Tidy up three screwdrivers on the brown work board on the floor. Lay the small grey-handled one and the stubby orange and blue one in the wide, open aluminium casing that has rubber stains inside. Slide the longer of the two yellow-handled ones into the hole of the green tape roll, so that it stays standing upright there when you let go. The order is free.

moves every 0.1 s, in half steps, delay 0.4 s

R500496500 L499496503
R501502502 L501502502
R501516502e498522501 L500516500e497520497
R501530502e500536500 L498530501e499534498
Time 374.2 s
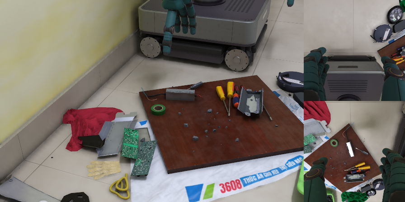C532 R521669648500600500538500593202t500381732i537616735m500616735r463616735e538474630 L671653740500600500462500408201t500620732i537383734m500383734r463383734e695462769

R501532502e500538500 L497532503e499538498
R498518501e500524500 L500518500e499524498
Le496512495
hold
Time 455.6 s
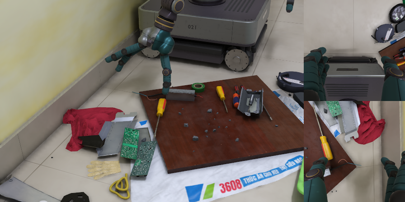C532 R485711635464590478411473537202t500380732i537664706m500617734r463664706e518521654 L671660740500600500462500408201t500620732i537383734m500383734r463383734e695469769

R542524448490486476500
R527524466491490480500
R513516481491492486500
hold
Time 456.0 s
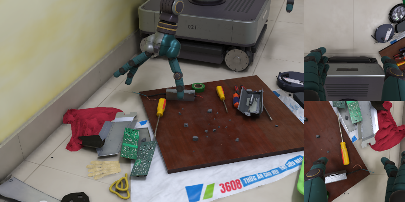C532 R499716620482594471404490527202t500380732i537664706m500617734r463664706e513523658 L671660740500600500462500408201t500620732i537383734m500383734r463383734e695469769

hold
hold
Rt500502500m500498501
Rt500491495m500495501
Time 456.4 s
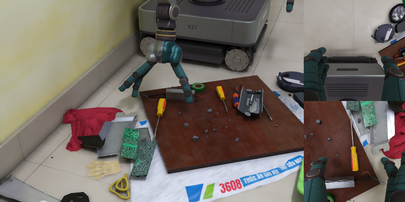C532 R503720615491594467402499522202t500380732i537664706m500617734r463664706e508529666 L671660740500600500462500408201t500620732i537383734m500383734r463383734e695469769

Rt500510504m500487504
Rt500519507m500487504
Rt500519508m500487504
Rt500519506m500487503
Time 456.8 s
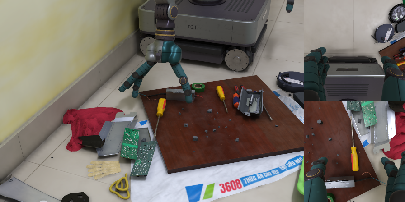C532 R503720615492594467402500522202t500380732i537664706m500615735r463664706e506529668 L671660740500600500462500408201t500620732i537383734m500383734r463383734e695469769

Rt500516505m500487503
Rm500487503
Rt500511502m500487502
Rt500508501m500487502
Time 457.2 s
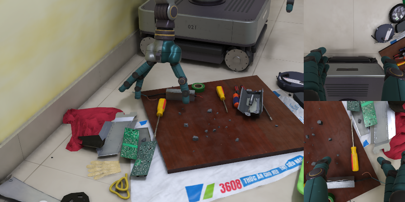C532 R503720615492594466402500522171t500399739i537664706m500597740r463664706e506529668 L671660740500600500462500408201t500620732i537383734m500383734r463383734e695469769

Rt500506501m500487502
Rt500507500m500487501
Rt500507501m500487501
Rt500506500m500487500
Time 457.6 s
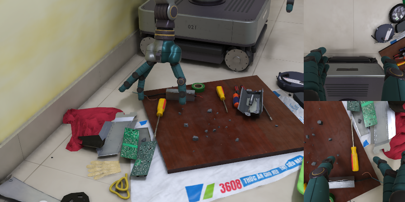C532 R503720615492594466402500522142t500411742i537664706m500582742r463664706e506529668 L671660740500600500462500408201t500620732i537383734m500383734r463383734e695469769

R500500500t500506500m500487500
R500502500500498500500t500506500m500490500
R500504500t500507499m500492499
R498504501500498500500t500507499m500495499
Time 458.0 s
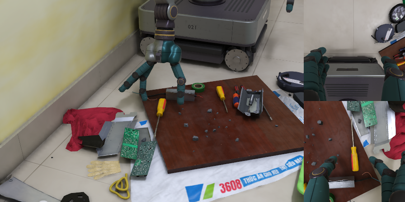C532 R503720615492594466402500522120t500418742i537664706m500566743r463664706e506529668 L671660740500600500462500408201t500620732i537383734m500383734r463383734e695469769

R498504501500498500500t500508499m500496499
R499502498500498500500t500509499m500496499
R499502498t500509499m500496499
R499502498498498501500t500509499m500496499
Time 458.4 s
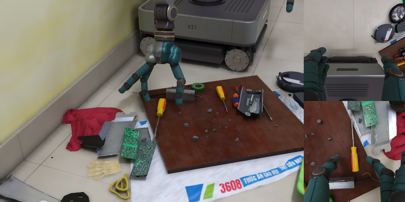C532 R503722615493594467402500520102t500426742i537664706m500557742r463664706e507531669 L671660740500600500462500408201t500620732i537383734m500383734r463383734e695469769

R500502500t500508498m500496498
R500502500500498500500t500508498
R500504500500498500500t500507498m500497499
R500504500500498500500t500508497m500496498
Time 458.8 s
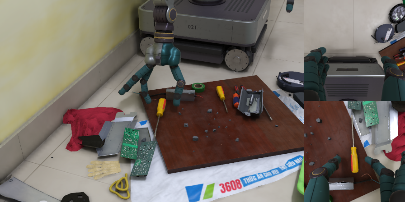C532 R503723614493594467402500519090t500435741i537664706m500553741r463664706e508533671 L671660740500600500462500408201t500620732i537383734m500383734r463383734e695469769

R500506500500496500500t500507497m500496498
R497506497t500507497m500496498
R499510498t500508497m500496498
R500514500498498501500t500508497m500496498
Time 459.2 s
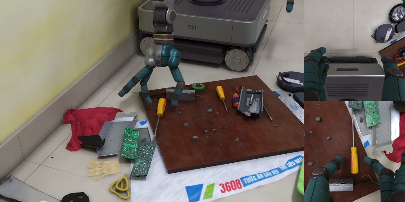C532 R503725614494594467402500517077t500444738i537664706m500549740r463664706e509535672 L671660740500600500462500408201t500620732i537383734m500383734r463383734e695469769

R500516500t500508496m500496498
R501514502m500496498
R500514500
R500514500
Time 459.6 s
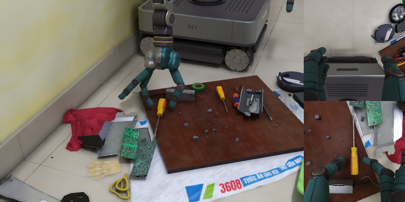C532 R502728613494594467401500515062t500453735i537664706m500543737r463664706e511539676 L671660740500600500462500408201t500620732i537383734m500383734r463383734e695469769

R499506503
R499500503m500499500
Rt500501501m500499500
hold
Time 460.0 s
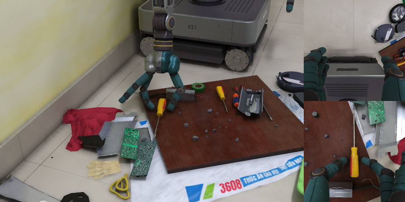C532 R502732613495594467401500515053t500458731i537664706m500539735r463664706e516546681 L671660740500600500462500408201t500620732i537383734m500383734r463383734e695469769

Rt500502500m500497500
R499500503t500505500m500495500
R499498503m500495500
Rm500495500
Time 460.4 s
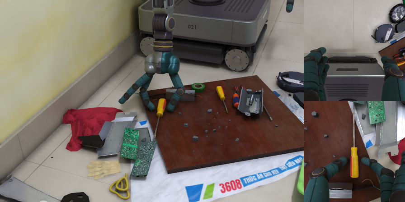C532 R502732613495594466401500515052t500459732i537664706m500539735r463664706e516546681 L671660740500600500462500408201t500620732i537383734m500383734r463383734e695469769

Rt500505500m500495500
Rt500505500m500495500
Rt500505500m500495500
Rt500505500m500495500
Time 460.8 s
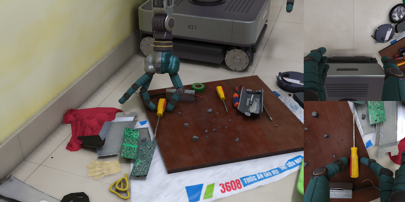C532 R502732613495594466401500515043t500462732i537664706m500533735r463664706e515545681 L671660740500600500462500408201t500620732i537383734m500383734r463383734e695469769

Rt500505500m500495500
Rt500505500m500495500
Rt500505500m500495500
Rt500505500m500499500
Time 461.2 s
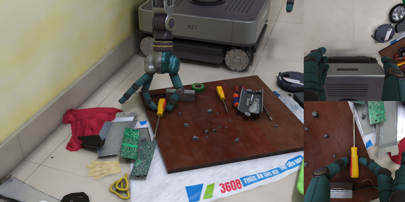C532 R502732613495594466401500515035t500465732i537664706m500528735r463664706e515545681 L671660740500600500462500408201t500620732i537383734m500383734r463383734e695469769

R499498503t500505498i500498501m500493497r500499501
R500492500t500512496i500492507m500482493r500491507
R500484500t500518492i500490508m500471487r500490508
R503474501500500500500t500517493i500490508m500473488r500490508
R506464506t500511496i500490508m500481493r500490508
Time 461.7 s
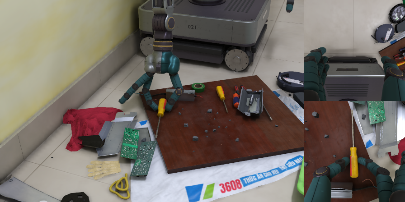C532 R503731614495594466401500515029t500468732i537664706m500525735r463664706e515545681 L671660740500600500462500408201t500620732i537383734m500383734r463383734e695469769

R511452509t500508498i500490507m500485495r500490507
R514444512t500510497i500489507m500482494r500489507
R515442514t500513496i500489507m500479492r500489507
R515444514t500515494i500489507m500476490r500489506
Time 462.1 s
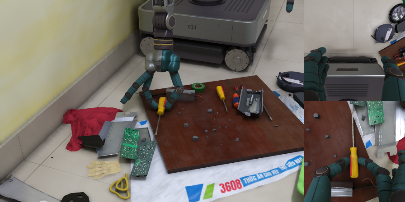C532 R503727614494594465401500515025t500470731i537653716m500523734r463653716e510538676 L671660740500600500462500408201t500620732i537383734m500383734r463383734e695469769

R514452512t500517494i500489506m500474489r500489506
R511462509t500519493i500489506m500471487r500489506e498464473
R506478504i500490505r500491505e505480482
Ri500492504r500491504e504496494
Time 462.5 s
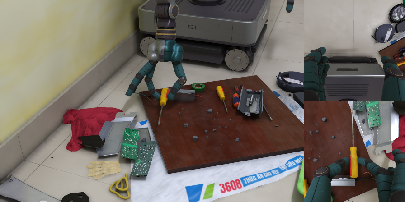C532 R506717617494594465401499515025t500470732i537641723m500523734r463641723e502524666 L671660740500600500462500408201t500620732i537383734m500383734r463383734e695469769

hold
R500494500
R505494503
R520494515
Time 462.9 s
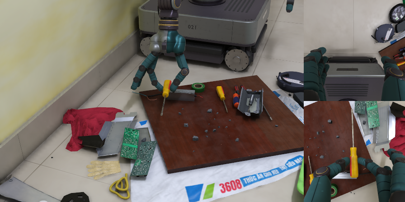C532 R508711618495594466401500515025t500470731i537627731m500523734r463627731e502519662 L671660740500600500462500408201t500620732i537383734m500383734r463383734e695469769

R542492531502500499500
R562490547
R576490559503502501500
R584492565504502501500
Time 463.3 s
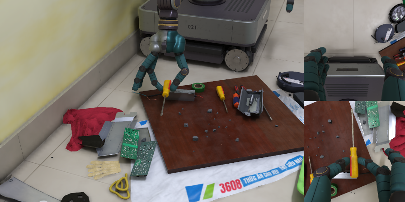C532 R509710618495594466401500515025t500470731i537625732m500523734r463624732e502518662 L671660740500600500462500408201t500620732i537383734m500383734r463383734e695469769

R588492564
R589492566504500499500
R589492568504500499500
R589494568504500499500
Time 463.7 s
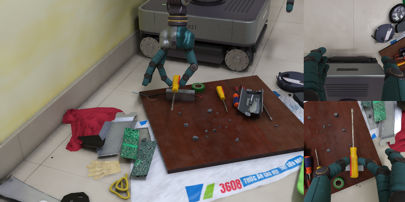C532 R523709629495594468401500516025t500470731i537625732m500523734r463624732e507517658 L671660740500600500462500408201t500620732i537383734m500383734r463383734e695469769

R591496567504502499500
R591500565e544532505
R588506564e545538510
R591510565e551544515
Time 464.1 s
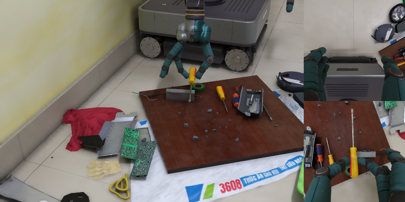C532 R542708644495595470401500516025t500470731i537625732m500523734r463624732e516520655 L671660740500600500462500408201t500620732i537383734m500383734r463383734e695468769

R589510561e554544518
R590510563e557544519
R585516561e559546525
R569532551e555550534
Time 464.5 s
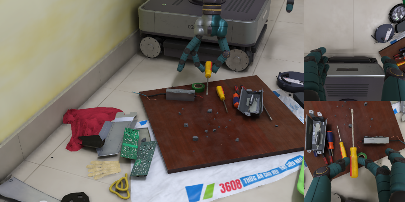C532 R565709660495596471401500517025t500470731i537625732m500523734r463624732e526528657 L671660740500600500462500408201t500620732i537383734m500383734r463383734e695469769

R552548536e547552541
R527554518e535546541
R506552506e521536537
R498542501
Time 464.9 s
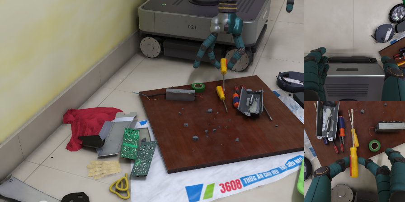C532 R582715672494595471402499517025t500470731i537625732m500523734r463624732e539538663 L671660740500600500462500408201t500620732i537383734m500383734r463383734e695468769

R499534503501498497500
R499524503e527512510
R497516499e537504498
Re526500496
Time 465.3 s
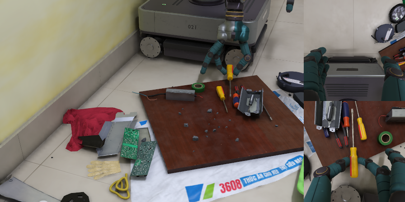C532 R586726675494595471402499517025t500470731i537625732m500523734r463624732e545547671 L671660740500600500462500408201t500620732i537383734m500383734r463383734e695468769

R500498500
hold
hold
Rt500514495m500478491
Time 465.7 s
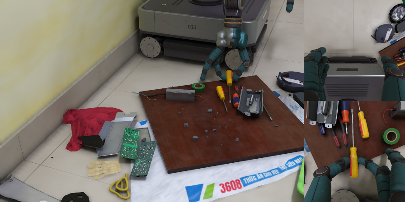C532 R586732675495596471401500517025t500470731i537625732m500523734r463624732e550548672 L671660740500600500462500408201t500620732i537383734m500383734r463383734e695468769

Rt500505499m500492498
Rt500499500m500501500
Rm500501500
Rt500498500m500501500
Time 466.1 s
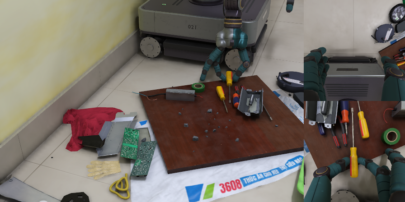C532 R586732675495596471401500517025t500470731i537625732m500523734r463624732e551548672 L671660740500600500462500408201t500620732i537383734m500383734r463383734e695468769

Rt500498500m500501500
Rt500494500i500509496m500507500r500510496
Rt500493500i500522488m500508499r500524487
Rt500493500i500522487r500527485
Rt500494500i500521486m500503500r500525484
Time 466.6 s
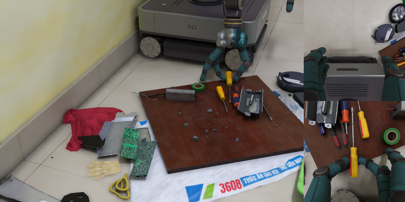C532 R586732675495596471401500517029t500468732i537625732m500526735r463624732e551548672 L671660740500600500462500408201t500620732i537383734m500383734r463383734e695468769

Ri500520485r500517488
Rm500500501r500512490
Ri500510492m500499500r500507494
Rt500500501i500505496
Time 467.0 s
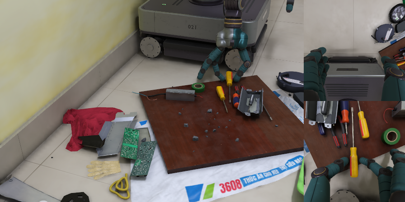C532 R586732675495596471401500517044t500461731i537647720m500533734r463651717e551548672 L671660740500600500462500408201t500620732i537383734m500383734r463383734e695468769

Rr500503498
Rt500504500
Rt500505500
R500494500t500502499m500497499
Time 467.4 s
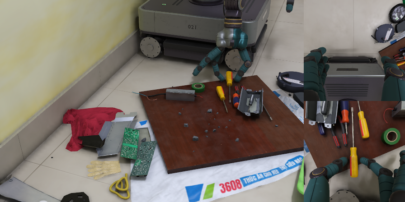C532 R586732675495596471401500517045t500459732i537664707m500533734r463664707e551548672 L671660740500600500462500408201t500620732i537383734m500383734r463383734e695468769

R500478500t500496500m500503500
R500460500t500487500m500513500
R497448499500502500500t500482500m500521500
R492446496500508500500t500485500m500518500
R484460490498518501500
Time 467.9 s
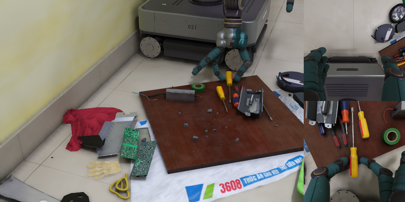C532 R586730675495596471401500517042t500462732i537664707m500532734r463664706e550547671 L671660740500600500462500408201t500620732i537383734m500383734r463383734e695468769

R475478487499528503500
R470490485501534502500
R467492483500534500500
R467494481498534501500
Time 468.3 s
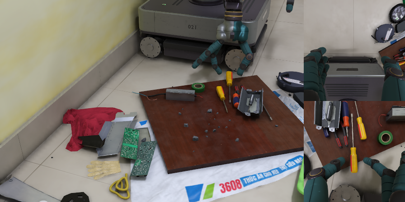C532 R585720675494596472402500521077t500446732i537664707m500551734r463664706e545541664 L671660740500600500462500408201t500620732i537383734m500383734r463383734e695468769

R467494483498534501500
R467494483498534501500
R467494483498536501500
R467494483498534501500
